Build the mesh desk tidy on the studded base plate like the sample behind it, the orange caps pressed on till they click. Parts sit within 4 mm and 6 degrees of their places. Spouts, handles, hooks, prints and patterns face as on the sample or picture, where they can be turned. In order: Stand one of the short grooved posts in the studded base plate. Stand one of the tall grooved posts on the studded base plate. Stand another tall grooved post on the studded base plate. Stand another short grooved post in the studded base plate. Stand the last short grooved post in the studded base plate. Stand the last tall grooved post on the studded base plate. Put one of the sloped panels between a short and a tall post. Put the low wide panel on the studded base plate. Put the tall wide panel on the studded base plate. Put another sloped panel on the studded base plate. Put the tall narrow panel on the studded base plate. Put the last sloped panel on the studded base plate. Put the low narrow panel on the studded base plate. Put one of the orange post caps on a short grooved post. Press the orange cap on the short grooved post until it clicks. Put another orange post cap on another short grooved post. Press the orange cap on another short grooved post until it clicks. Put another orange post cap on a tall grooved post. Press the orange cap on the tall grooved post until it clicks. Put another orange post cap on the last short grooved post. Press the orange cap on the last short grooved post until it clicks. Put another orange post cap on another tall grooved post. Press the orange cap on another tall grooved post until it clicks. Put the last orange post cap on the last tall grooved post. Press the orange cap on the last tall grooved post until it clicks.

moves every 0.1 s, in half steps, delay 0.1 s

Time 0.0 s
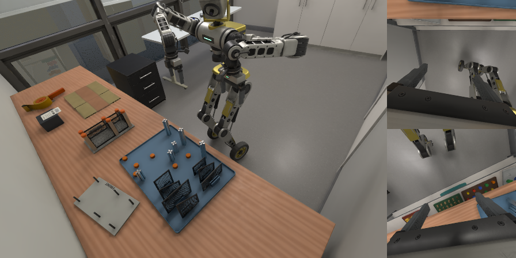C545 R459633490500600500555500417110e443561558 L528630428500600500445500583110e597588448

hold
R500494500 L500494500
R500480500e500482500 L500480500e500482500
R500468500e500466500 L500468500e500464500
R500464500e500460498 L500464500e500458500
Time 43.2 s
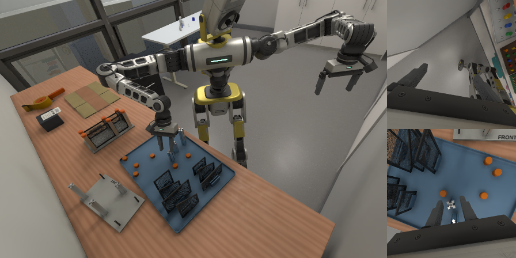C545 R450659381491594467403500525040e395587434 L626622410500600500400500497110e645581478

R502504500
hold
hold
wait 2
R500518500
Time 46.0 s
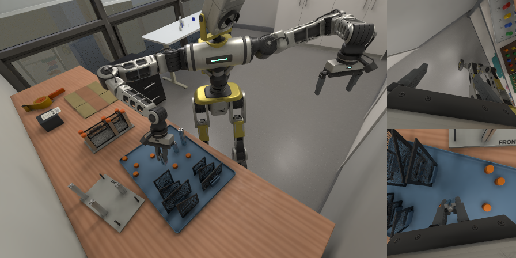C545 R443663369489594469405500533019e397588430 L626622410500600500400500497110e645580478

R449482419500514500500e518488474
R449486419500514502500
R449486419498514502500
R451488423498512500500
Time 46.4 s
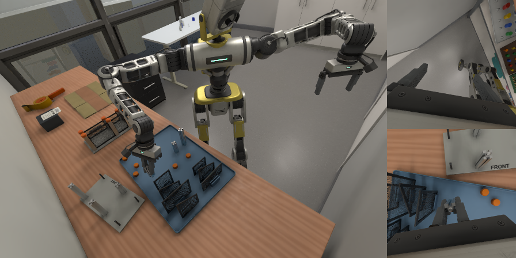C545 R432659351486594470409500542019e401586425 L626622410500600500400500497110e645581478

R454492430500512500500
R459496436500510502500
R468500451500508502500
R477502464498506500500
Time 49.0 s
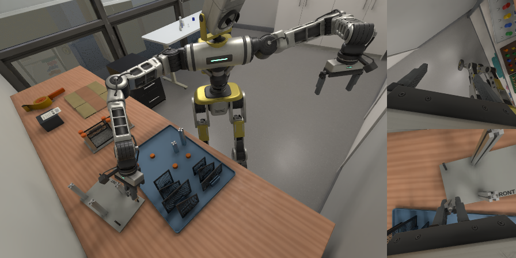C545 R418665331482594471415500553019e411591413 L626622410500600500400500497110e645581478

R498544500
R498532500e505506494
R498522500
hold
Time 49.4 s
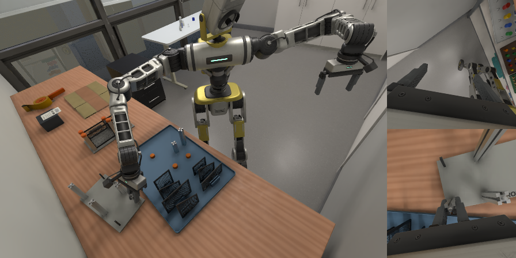C545 R418671331482594471415500553019e412594412 L626622410500600500400500497110e645581478

R498514500
hold
hold
R498514500500500500521
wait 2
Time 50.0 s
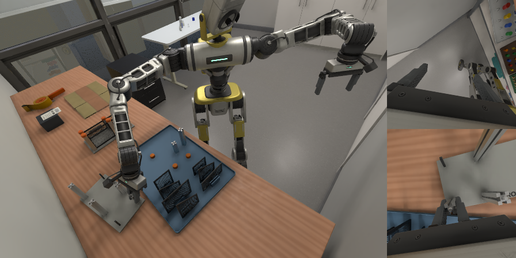C545 R418672331482594471415500553036e412594412 L626622410500600500400500497110e645580478

hold
R500478500
R500444500
R505430510500502500500
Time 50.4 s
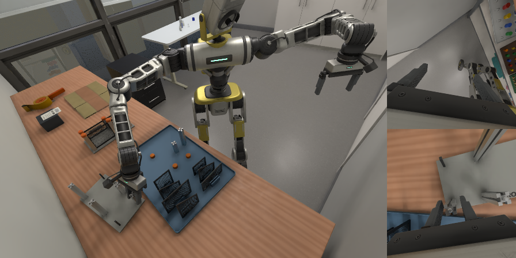C545 R418670331482594471415500553040e412594412 L626622410500600500400500497110e645580478

R515446529502506498500
R528470551504510498500
R536482567506514497500
R543486580506518497500
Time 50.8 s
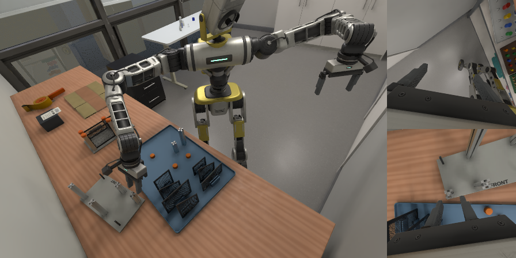C545 R422660338482595474418500557040e407588416 L626622410500600500400500497110e645580478

R548488589506520497500
R550492591507520495500e479486528
R550494593507520495500e482488526
R552496593507520495500e486494521
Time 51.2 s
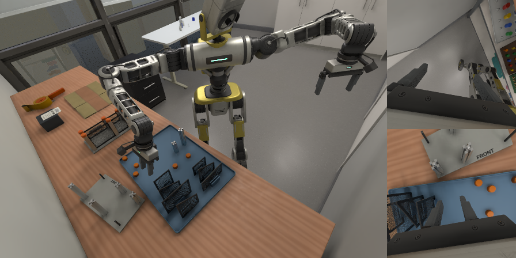C545 R433657357481596480427500568040e402585423 L626622410500600500400500497110e645580478

R552498593507520495500e488500517
R552500593507520495500e491498515
R550502593505520494500
R549504587505520494500
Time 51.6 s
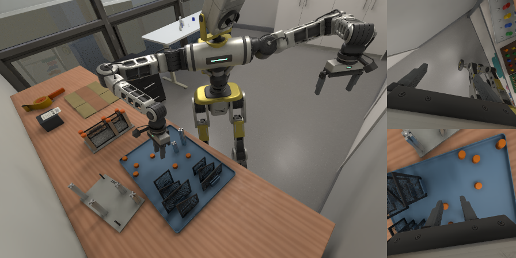C545 R444657377482597486438500578040e399584427 L626622410500600500400500497110e645581478

R544506576505518494500
R537510563505514494500
R528510549504510496500
R517510532504508498500
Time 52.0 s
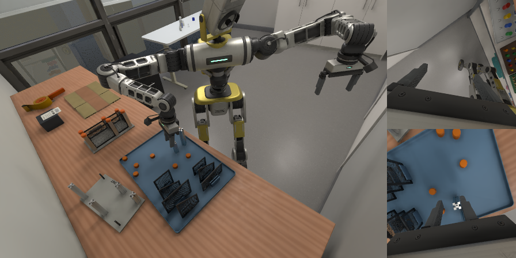C545 R452658392484598490447500585040e399585428 L626622410500600500400500497110e645581478

R511510517502504498500
hold
R500504502
hold
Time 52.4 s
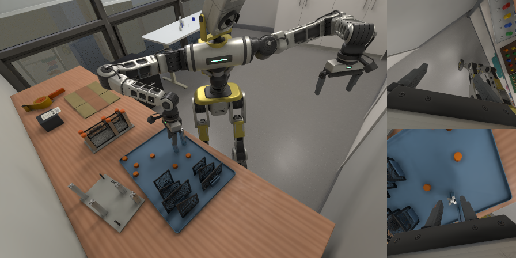C545 R454660395485598491450500586040e399586427 L626622410500600500400500497110e645581478

R500500500
hold
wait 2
R500514498500496500500
R502526498500494500500
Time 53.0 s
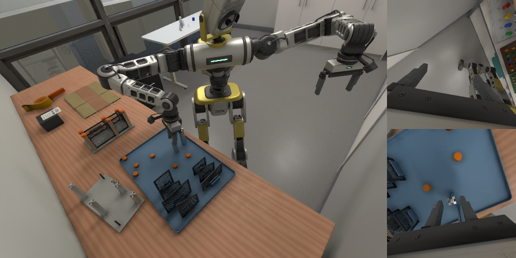C545 R454660395485599491449500586040e399586428 L626622410500600500400500497110e645581478

R502536498500494500500e503504490
R502536500498496500500
R500530500
R500520500
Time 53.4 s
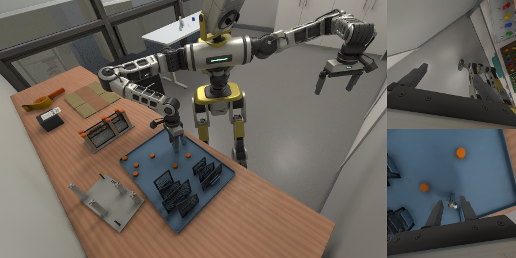C545 R455667395485598491446500584040e400587426 L626622410500600500400500497110e645580478

hold
R500502500
R500500500500500500460
hold
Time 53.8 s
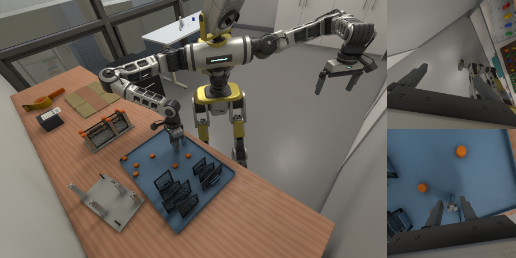C545 R455669395485598490446500584040e400589425 L626622410500600500400500497110e645580478

hold
hold
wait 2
R500490500
R496478498500498500500
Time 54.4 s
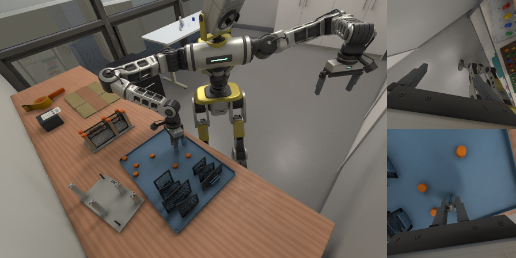C545 R455669395485598490446500584019e400589425 L626622410500600500400500497110e645580478

R479468490500496500500
R455466482500494500500
R432470474500490500500
R415474466500488500500
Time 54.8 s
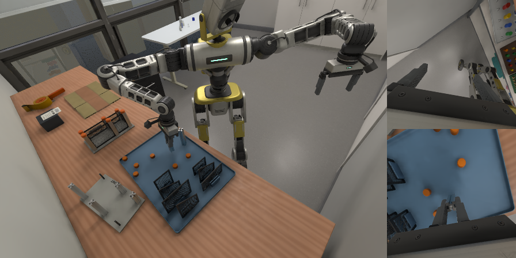C545 R448663392486598490443500582019e397587430 L626622410500600500400500497110e645580478

R405476462500486500500
R399478459500484502500
R397480459500484502500
R397482459500484500500
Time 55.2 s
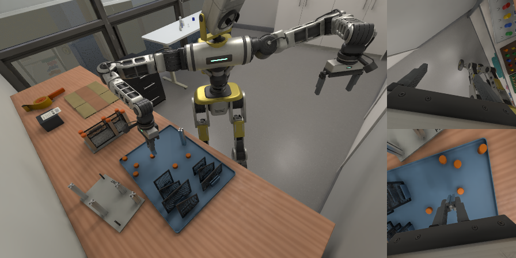C545 R428658384487599489435500576019e391589444 L626622410500600500400500497110e645580478

R395484457500484500500
R395486457500484502500
R397488459500482502500
R397488459500482502500e505490494
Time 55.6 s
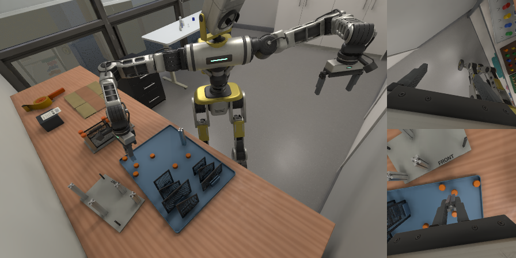C545 R405654375489599488426500568019e389591450 L626622410500600500400500497110e645580478

R397490459500484502500
R397492457498484502500
R407498462498486500500
R419500467500488500500
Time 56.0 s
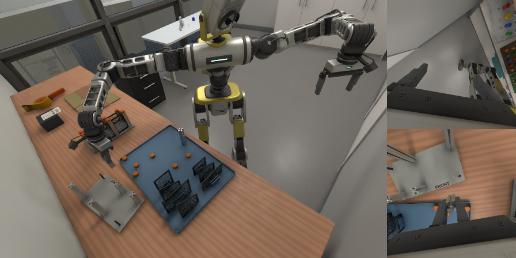C545 R383653367490599486419500558019e390589447 L626622410500600500400500497110e645581478

R438504474500490502500
R455508482500492502500
R473510490
R489508493500498500500
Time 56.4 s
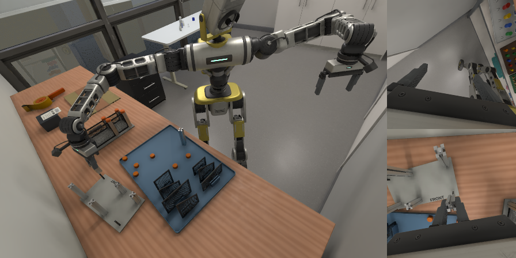C545 R371654362491599485415500553019e392589440 L626622410500600500400500497110e645581478

R496506498
hold
hold
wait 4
R502498502
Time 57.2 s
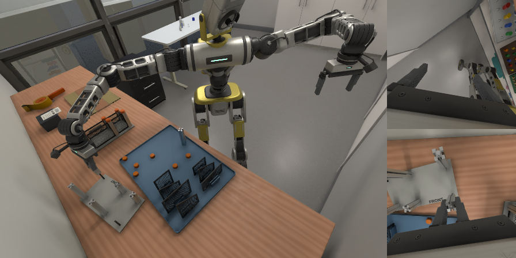C545 R370655361491599485415500553019e393589438 L626622410500600500400500497110e645581478

hold
hold
hold
R500502500
R500504500500498500500
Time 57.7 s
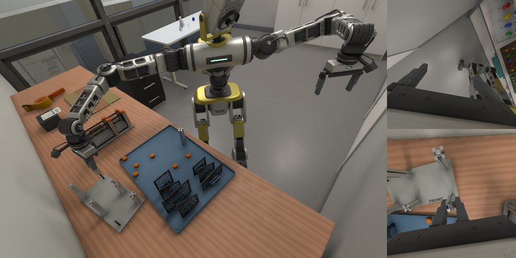C545 R370655362491599485415500553019e393589439 L626622410500600500400500497110e645581478

R502508500
R502508500
R500510500
R500510500
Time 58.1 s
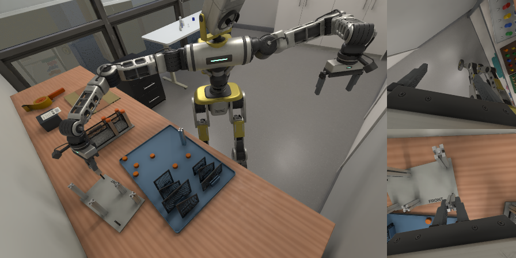C545 R370656362491599485414500552019e393590439 L626622410500600500400500497110e645581478

R500512500
R500512500
R500512500500500500500
hold
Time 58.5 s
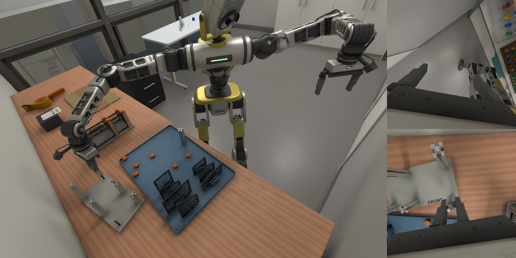C545 R370658362491598485415500552019e393590438 L626622410500600500400500497110e645581478

hold
hold
R500520500
R500536500
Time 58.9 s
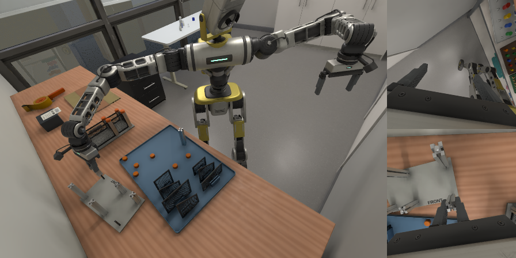C545 R370658361491598485415500552019e393590438 L626622410500600500400500497110e645581478

R500548502
R500552502
R500544500
R500532500
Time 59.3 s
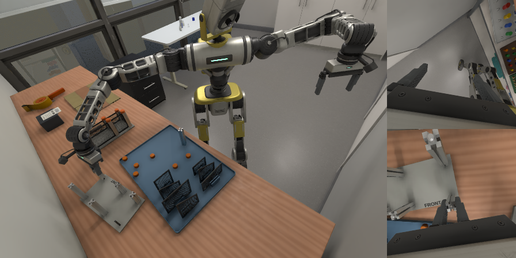C545 R370666362491598485415500552019e393592437 L626622410500600500400500497110e645581478

R500522500
R500516500
hold
hold
R502514500500500500521
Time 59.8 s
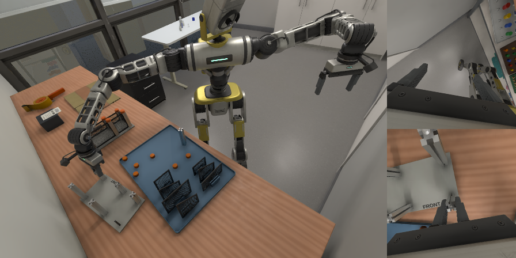C545 R370668362491598485415500552019e394593436 L626622410500600500400500497110e645581478

hold
R498512502
hold
R500480500
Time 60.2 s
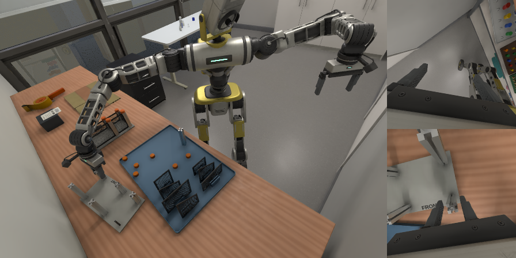C545 R370670361491598485415500552040e394594436 L626622410500600500400500497110e645581478

R500452500e497478510
R508440505500496498500
R523450512502488498500
R538466519506478499500
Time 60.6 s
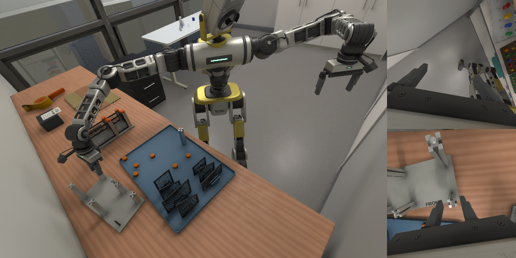C545 R371662362491598485414500551040e393590438 L626622410500600500400500497110e645580478

R550474524508470497500
R560480527508466497500
R564484530510464497500
R565486532510464497500
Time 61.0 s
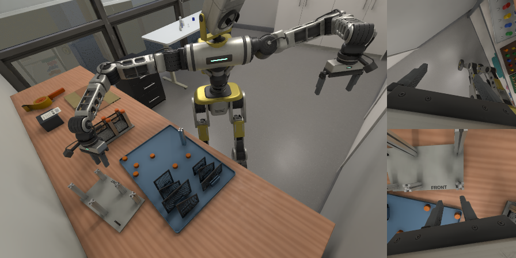C545 R381656367496599488405500533040e391589444 L626622410500600500400500497110e645580478

R565486534510464497500
R565488534512462499500
R565490532512462499500
R565490532512464499500
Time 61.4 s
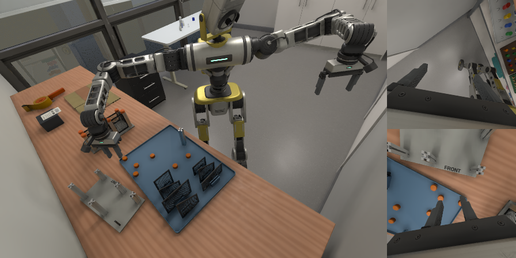C545 R395653374499600495400499505040e390590448 L626622410500600500400500497110e645580478

R563490534510464499500
R563490534510462501500
R563492534510462503500
R563494532510464503500
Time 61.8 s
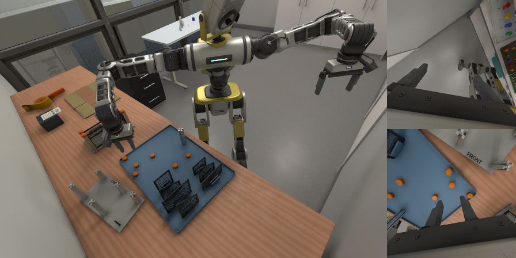C545 R409650381499600503403499478040e389590448 L626622410500600500400500497110e645580478

R561494532512464503500e508486481
R561494532512462503500e508482479
R561494532510462505500
R563496532508464505500
